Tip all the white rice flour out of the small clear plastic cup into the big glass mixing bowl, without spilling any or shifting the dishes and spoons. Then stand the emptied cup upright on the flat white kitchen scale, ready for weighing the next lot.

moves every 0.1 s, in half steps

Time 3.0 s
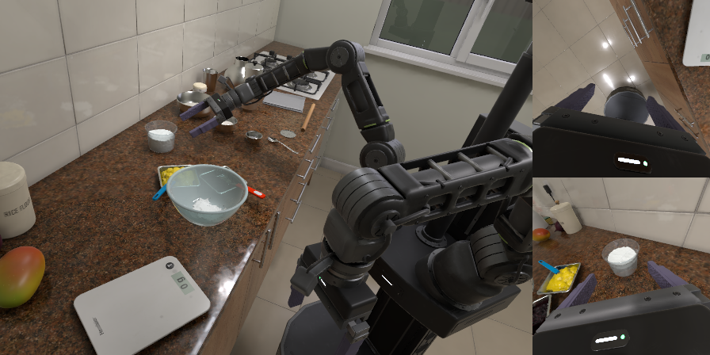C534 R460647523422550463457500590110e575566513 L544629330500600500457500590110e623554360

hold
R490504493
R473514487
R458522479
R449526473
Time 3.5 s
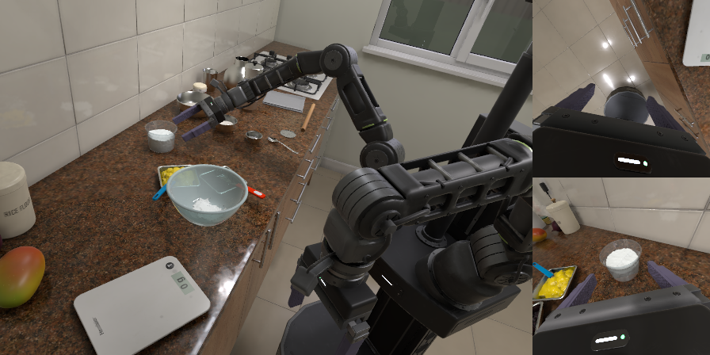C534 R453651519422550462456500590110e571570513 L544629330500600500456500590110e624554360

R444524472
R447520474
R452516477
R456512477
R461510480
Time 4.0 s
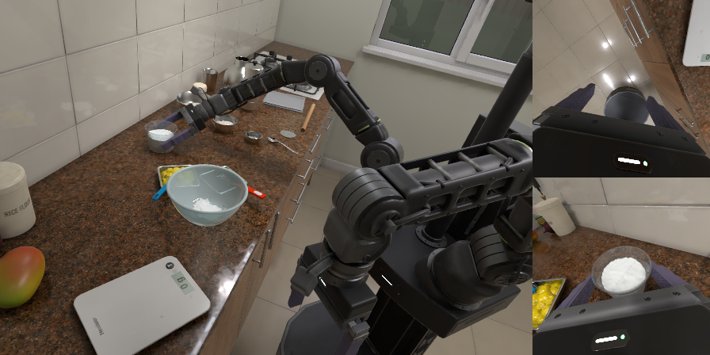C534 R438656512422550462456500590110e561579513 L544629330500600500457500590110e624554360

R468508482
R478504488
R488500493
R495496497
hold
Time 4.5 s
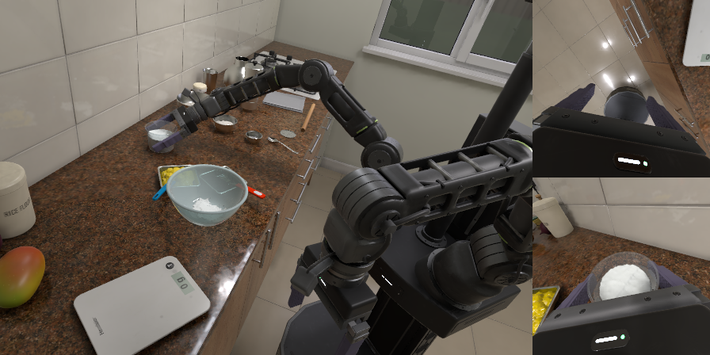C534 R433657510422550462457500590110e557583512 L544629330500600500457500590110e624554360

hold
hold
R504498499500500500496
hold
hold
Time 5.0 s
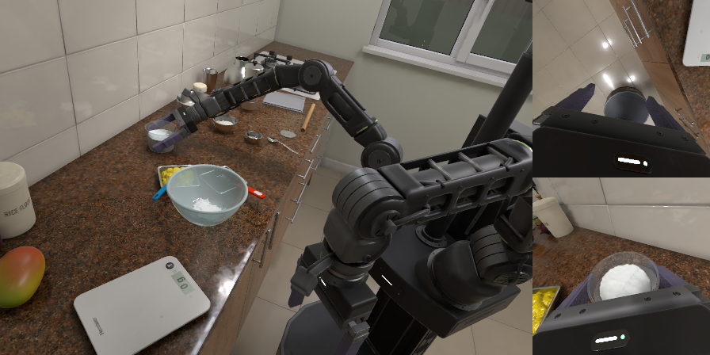C534 R433658510422550463457500590110e557583512 L544629330500600500456500590110e624554360

hold
hold
R502496499500500500496
hold
R501498498500500500496
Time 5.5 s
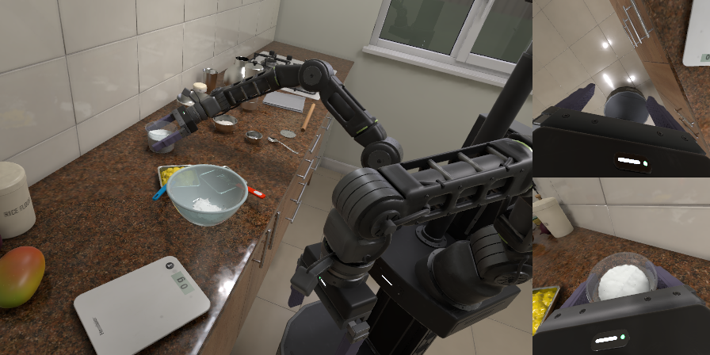C534 R433657510422550463457500590099e557583512 L544629330500600500457500590110e624554360

hold
R504496499500500500496
hold
R504496499500500500496
R502496499
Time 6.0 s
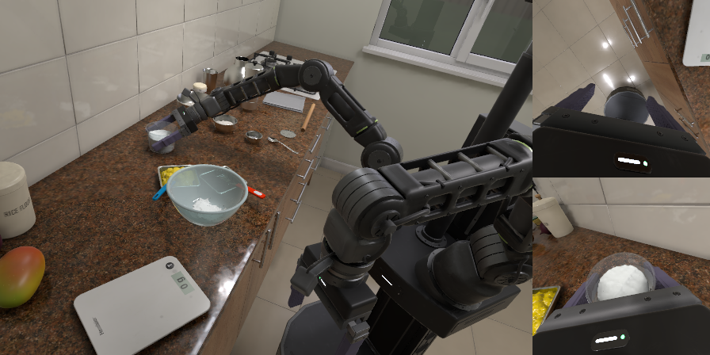C534 R433658510422550462457500590095e557582512 L544629330500600500456500590110e624554360

R502496499501500502496
R504490499
R503482497500498500500
R508462491500492500506
R515442481500486500500
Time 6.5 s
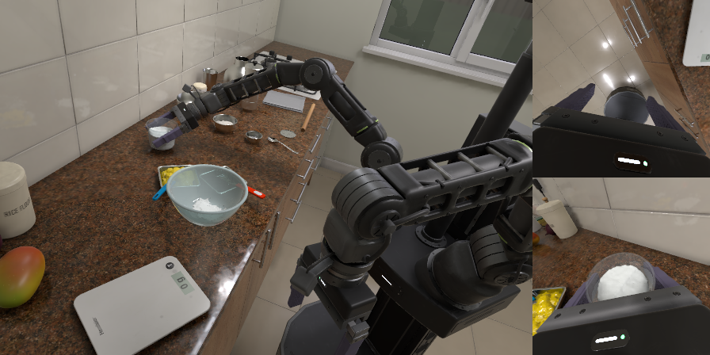C534 R434652509423550459453500588094e558581511 L544629330500600500457500590110e624554360

R524428468498484499500
R534430453495484497500
R545436439493484498500
R550444427493484496500
R554452422493484496500
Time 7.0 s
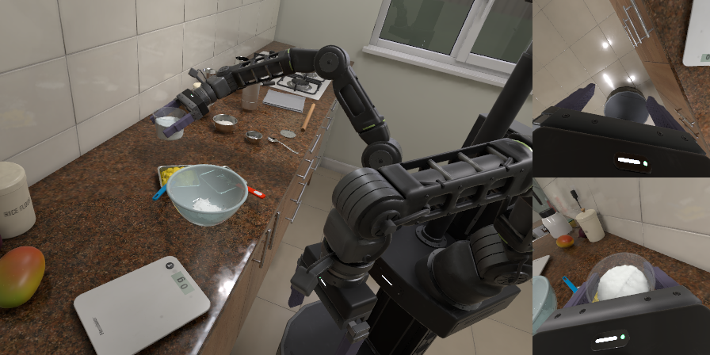C534 R445636494431549446441506581094e565570507 L544629330500600500456500590110e624554360

R558460419493486496500
R561464416490488495500
R562468413490488493500
R564474413490488493500
R564478411489488491506
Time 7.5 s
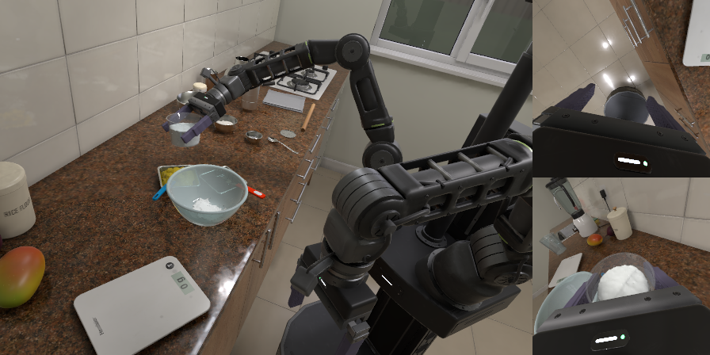C534 R461628471440547435434516573094e576559503 L544629330500600500456500590110e624554360

R564480411488488489500
R564482411490486488500
R564486413490488488500
R566488412488488487500
R566488412487488485500
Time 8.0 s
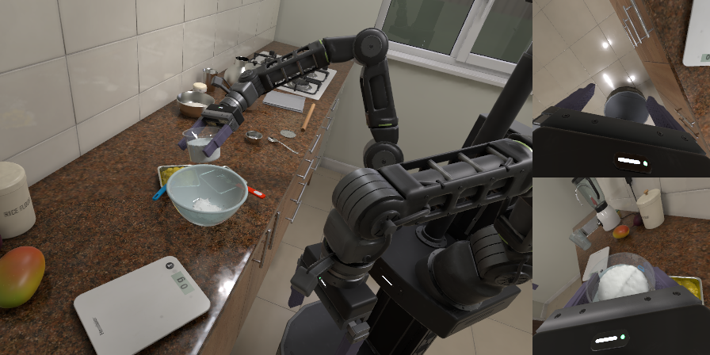C534 R478624447454546424429532563094e585554499 L544629330500600500456500590110e624554360

R566490412489488482500
R566492412489488482500
R564494413491488482500
R565494415491488482500
R564496419491488482500
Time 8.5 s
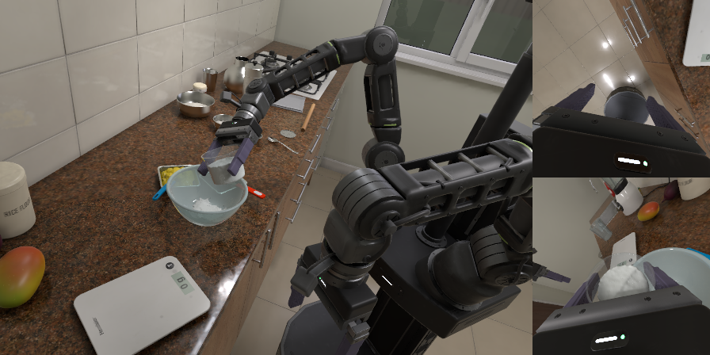C534 R496623423470545416430550552094e589551496 L544629330500600500456500590110e624554360

R553498433493490483500
R537498454495492489500
R520498475496496495500
R510498491499498496500
hold
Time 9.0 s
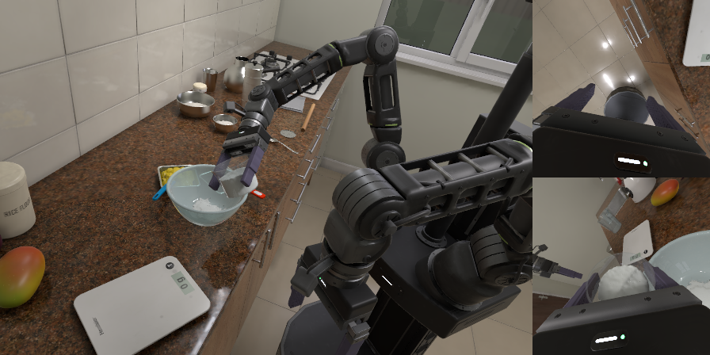C534 R503623414477544413432557547094e588551495 L544629330500600500457500590110e624554360

hold
hold
hold
hold
hold
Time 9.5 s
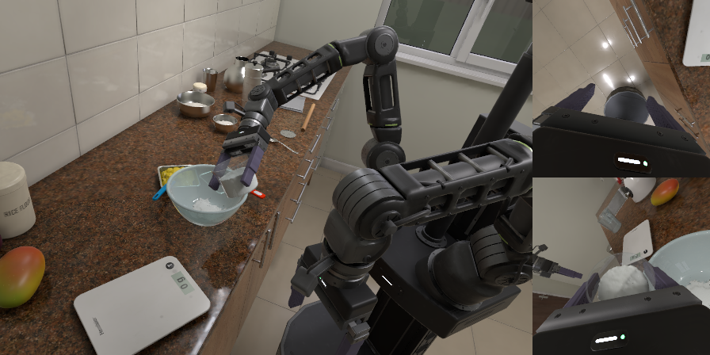C534 R502623414478544413432557547094e588551495 L544629330500600500456500590110e624554360

hold
R501498502496504495500
R501498502494508487500
R500498500491512477500
R500496500487514470500
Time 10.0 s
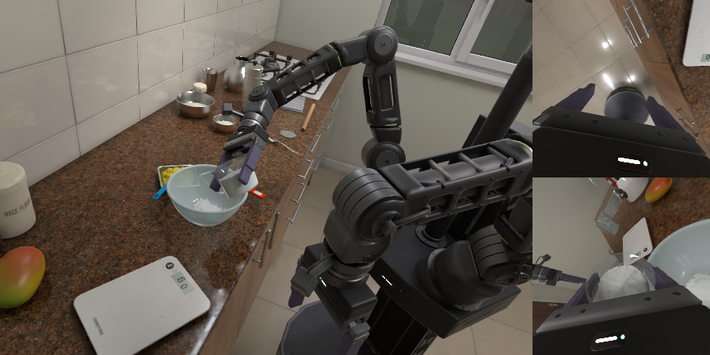C534 R502623414477543413443567548094e588551495 L544629330500600500456500590110e624554360

R500496500485514469500
R499496502485514469500
R499496502485514469500
R499496502485514469500
R498496501485514469500
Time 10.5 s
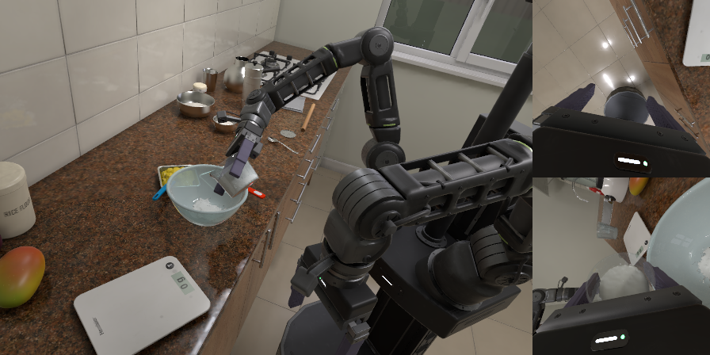C534 R501623415477537410473587542094e586552496 L544629330500600500457500590110e624554360

R496496501485514469500
R494496502485514469500
R492496502485512469500
R492494502485512469500
R490496503485512469500
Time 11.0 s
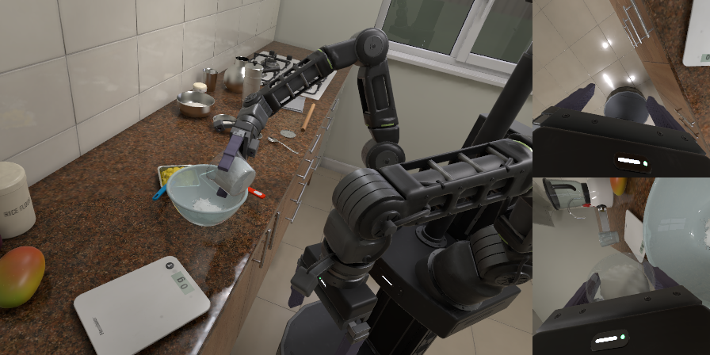C534 R498622415476531408506595531094e583553496 L544629330500600500457500590110e624554360

R488496503483510470500
R489496505482510468500
R488496508484510467500
R490494507485510469500
R490496507485510469500
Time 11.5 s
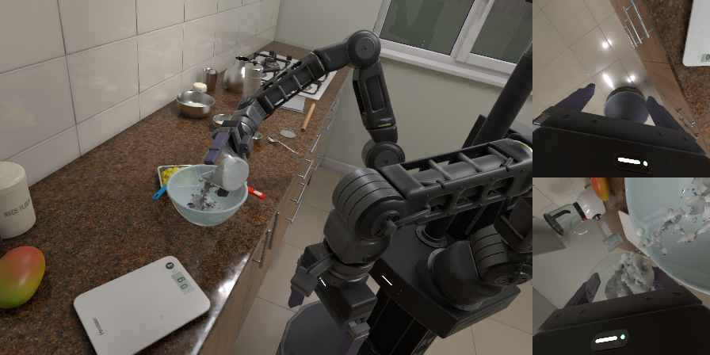C534 R495622417476524406537592514094e579556497 L544629330500600500457500590110e624554360

R490496507484508467500
R490496507484508467500
R488498508484508467500
R488496510486508467500
R488496510486508467506
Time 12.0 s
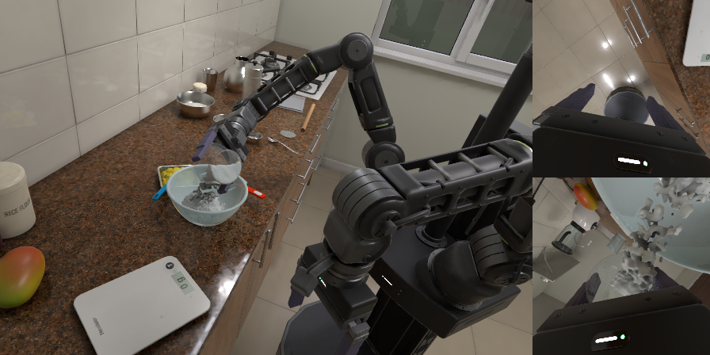C534 R491621419475519405565576498094e575558498 L544629330500600500457500590110e624554360

R490498509486506467500
R492498509486506467500
R492496509486506467500
R492498509488506466500
R492498509488506466500
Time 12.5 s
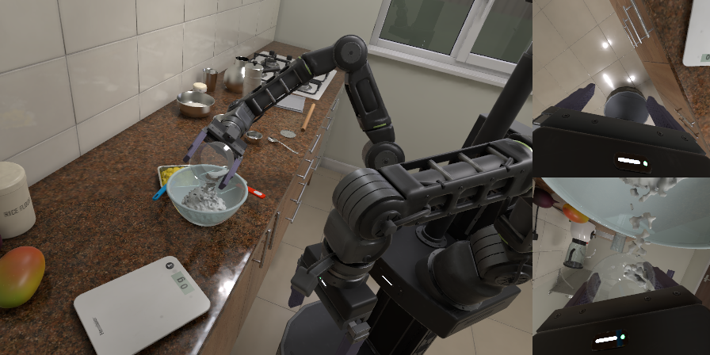C534 R488621421476515404586549486093e572560498 L544629330500600500457500590110e624554360

R492496509488506466500
R494498508491506467500
R497498505491504469500
R499498502493504477500
R499498502496502485500
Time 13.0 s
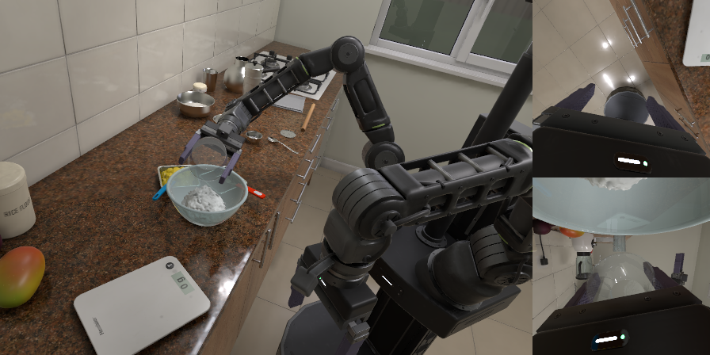C534 R486621423475514404595523479093e570561498 L544629330500600500457500590110e624554360

hold
R502498499
hold
hold
hold
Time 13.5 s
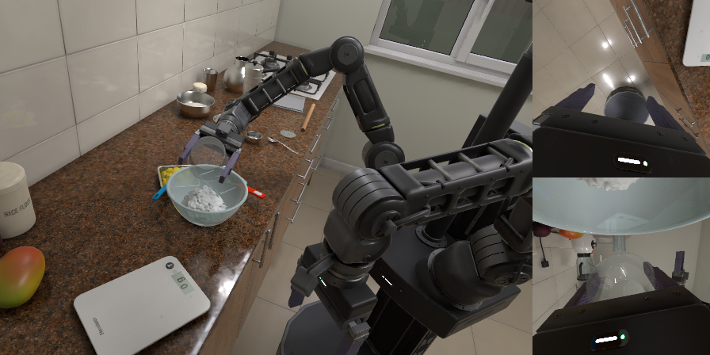C534 R486621423476514404596521479093e570561498 L544629330500600500457500590110e624554360

R502498499504500507500
R501498498509500518500
R500498494516498535500
R499498490520496548500
R497498488524494553500
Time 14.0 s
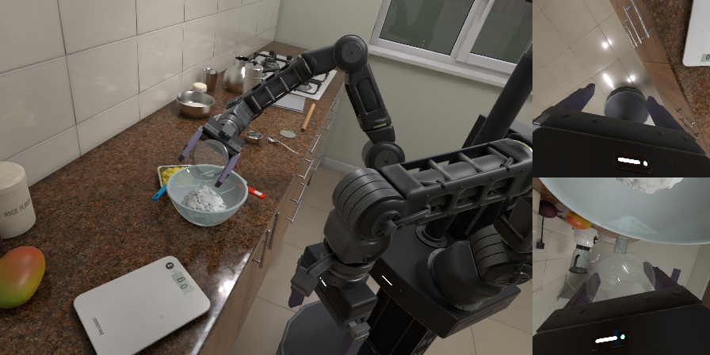C534 R485621421473519406585550485093e572560498 L544629330500600500456500590110e624554360

R496498485528494554500
R494498479529494556500
R493500475529494556500
R492500473531494556500
R491498467532494553500
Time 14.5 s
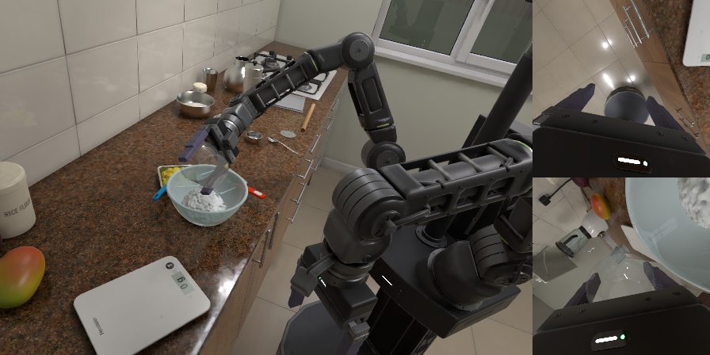C534 R482621415466528410547588510093e575557496 L544629330500600500457500590110e624554360

R487500462532494553500
R485500456534494553500
R482500451536494552500
R479498443538494552500
R477500434540496551500
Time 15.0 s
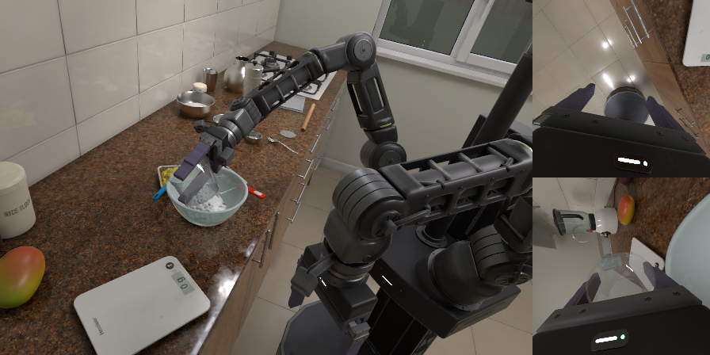C534 R477622401455537419499591542093e574557492 L544629330500600500457500590110e624554360

R474500426539496549500
R473502422543496548500
R470502419544496545500e456524471
R472508417546494543500e444536472
R470510419545492541500e442540458
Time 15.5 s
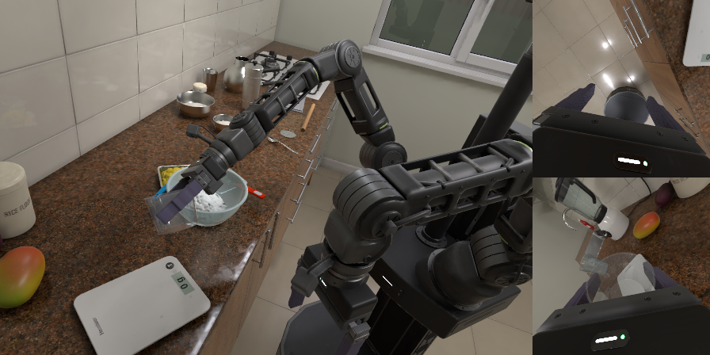C534 R469624379442546433461557572093e564562484 L544629330500600500456500590110e624554360

R468512418547492539500e448536436
R469520415547492539500e455538417
R469534415544492535500
R471548421540492530500
R478560438532494524500
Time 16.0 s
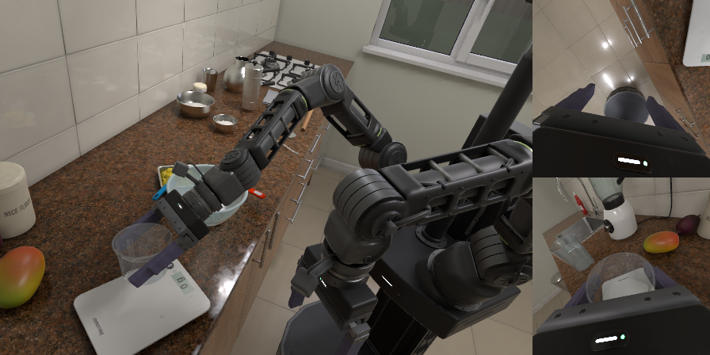C534 R460634356432550447443509582093e552573463 L544629330500600500457500590110e624554360

R486568458521496517500
R493566481510498507500
R499560496
R501548502
R501536502
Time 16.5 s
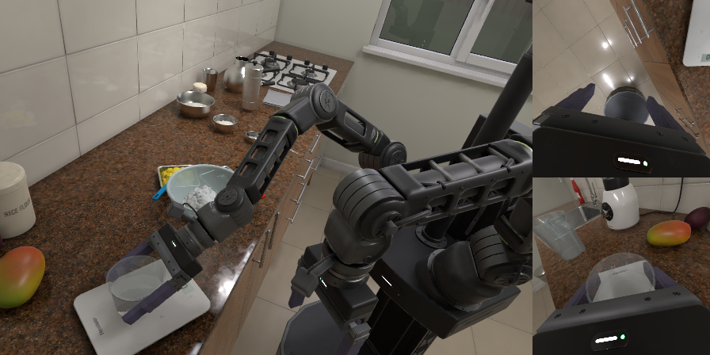C534 R459650352430550450442500582093e548582453 L544629330500600500456500590110e624554360

R502524501
R502514501
hold
hold
R502498501501500502500
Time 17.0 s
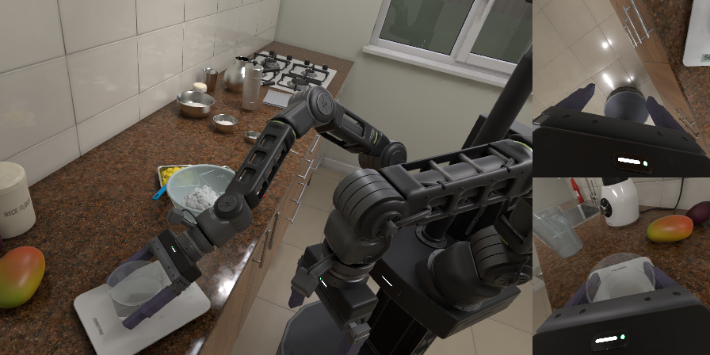C534 R459653352430550450442500582093e547584453 L544629330500600500456500590110e624554360

hold
R502500501
hold
R502500501500500500517
hold
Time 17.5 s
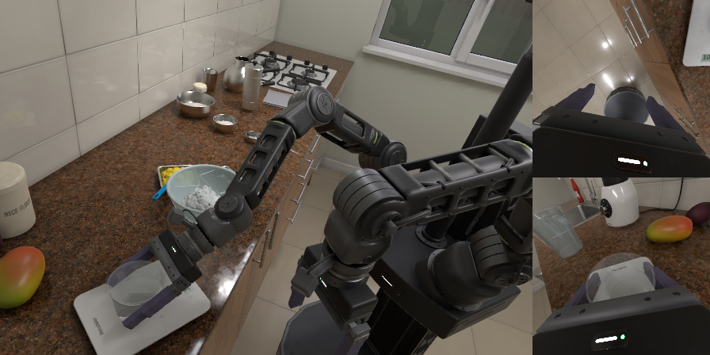C534 R459653352429550450442500582093e547584453 L544629330500600500457500590110e624554360

hold
hold
hold
hold
R503496503
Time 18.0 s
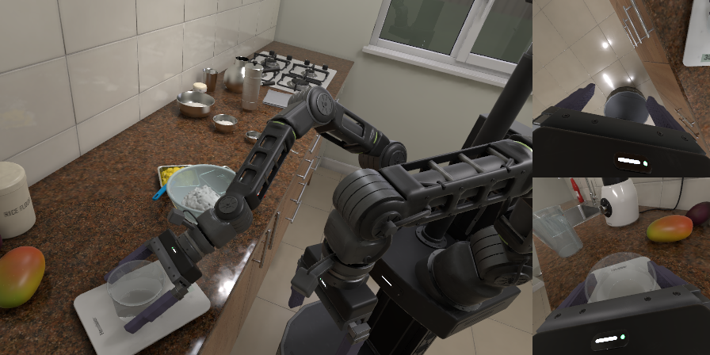C534 R459653352429550450442500582110e547584453 L544629330500600500457500590110e624554360

R509492508
R518484513
R531472520
R539460528
R543450533e522456539
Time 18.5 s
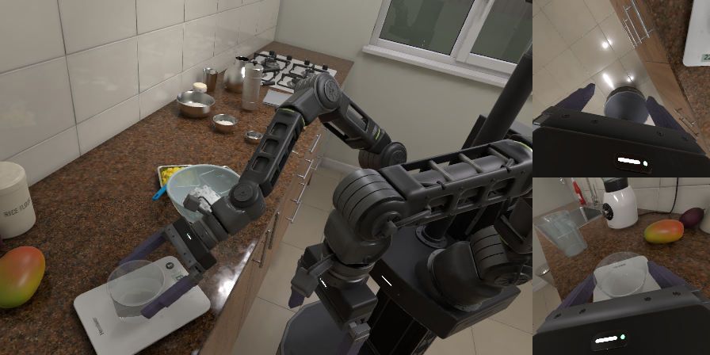C534 R466646357429550450442500582110e550577458 L544629330500600500457500590110e624554360

R542444531
R540436530
R537430527
R533426522
R526426518
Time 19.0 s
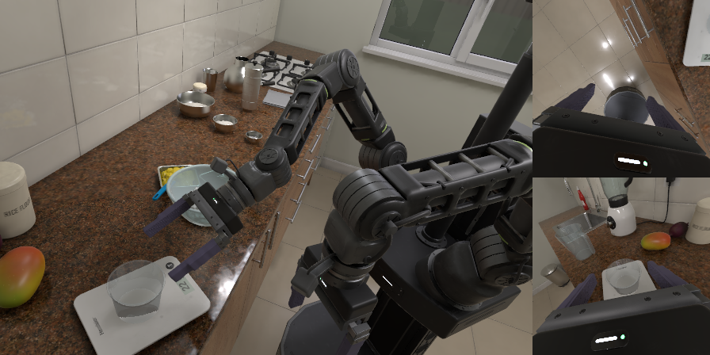C534 R476628364429550450442500582110e560564468 L544629330500600500456500590110e624554360

R518442511
R510464507
R505482503
hold
hold
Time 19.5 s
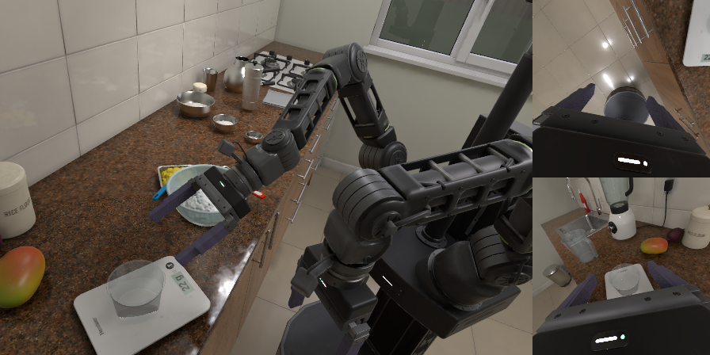C534 R477621366429550450442500582110e564560470 L544629330500600500457500590110e624554360

hold
hold
hold
hold
hold
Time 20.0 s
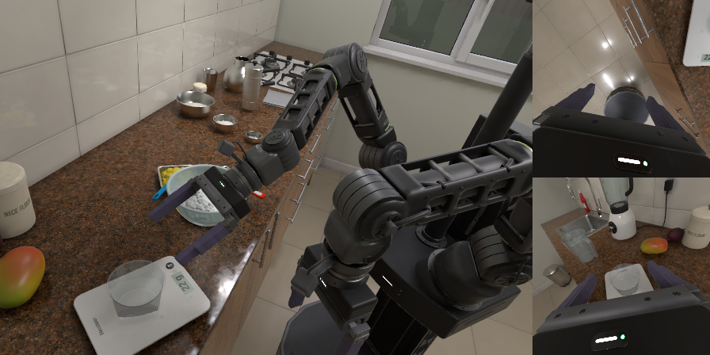C534 R477621366429550450442500582110e564560470 L544629330500600500457500590110e624554360

hold
hold
hold
hold
hold
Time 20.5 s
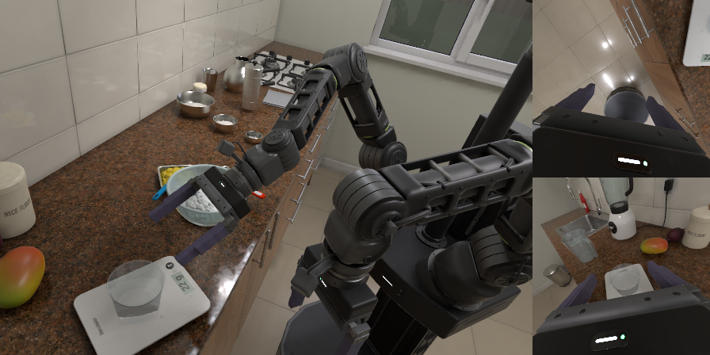C534 R477621366429550450442500582110e564560470 L544629330500600500457500590110e624554360

hold
hold
hold
hold
hold
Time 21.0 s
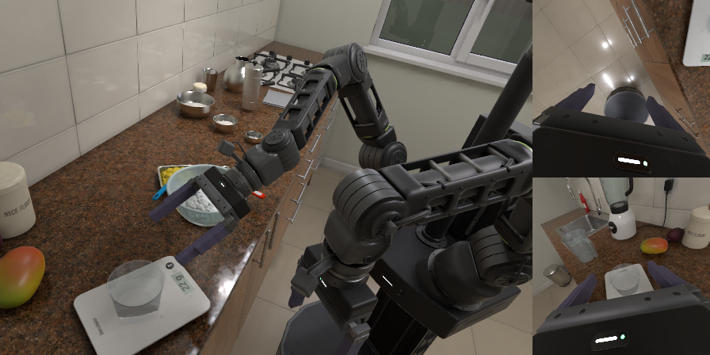C534 R477621366429550450442500582110e564560470 L544629330500600500457500590110e624554360

done
